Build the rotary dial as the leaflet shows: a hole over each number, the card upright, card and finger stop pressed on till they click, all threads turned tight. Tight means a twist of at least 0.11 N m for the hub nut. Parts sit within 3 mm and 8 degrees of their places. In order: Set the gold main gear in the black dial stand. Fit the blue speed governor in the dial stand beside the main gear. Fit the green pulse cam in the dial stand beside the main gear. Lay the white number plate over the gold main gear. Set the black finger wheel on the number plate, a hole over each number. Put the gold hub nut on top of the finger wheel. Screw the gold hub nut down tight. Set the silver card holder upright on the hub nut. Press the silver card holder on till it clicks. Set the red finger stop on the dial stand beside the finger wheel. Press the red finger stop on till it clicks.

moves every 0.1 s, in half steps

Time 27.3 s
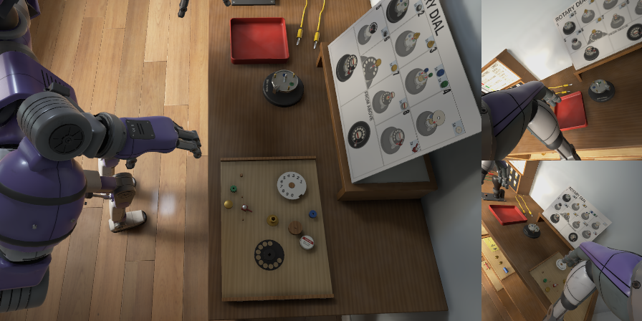C567 R463645316500600500593500538096t515488623i521606624m504606625r487607622e409647261 L478657419500600500407500462096t515512623i521394624m504394625r487393622e414626472

hold
R493496516500498500500
R485490540500494500500
R475482567500488500500
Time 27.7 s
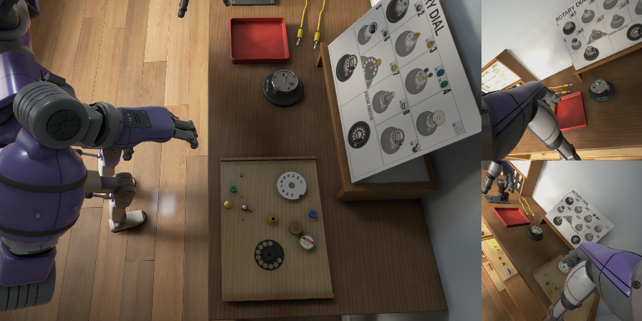C567 R461644322500600500591500541096t515488623i521606624m504606625r487607622e412646261 L478657419500600500407500462096t515512623i521394624m504394625r487393622e414626472

R464474592500484500500
R457470608500482500500
R453470616500482502500e593438557
R456472611500482502500e571424558
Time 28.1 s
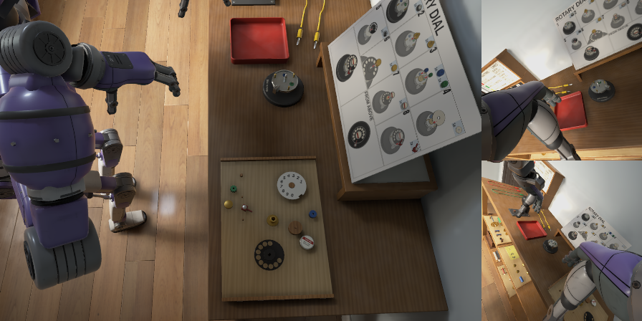C567 R451638345500600500585500552096t515488623i521606624m504606625r487607622e431636271 L478657420500600500407500462096t515512623i521394624m504394625r487393622e415626472

R458470602500484500500e561424562
R466478584502486500500e548442557
R478486556502490501500
R490492527
